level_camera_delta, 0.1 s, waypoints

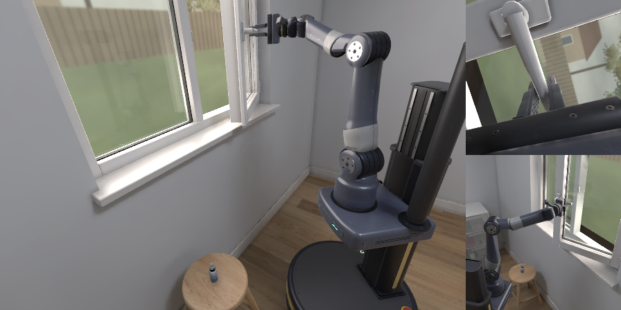R 86 -23 1148, -95 -1 31, 0 -100 -1, 17. Camera 1395, -4 45 89, 100 8 0

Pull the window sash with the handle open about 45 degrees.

R580500490501477499483
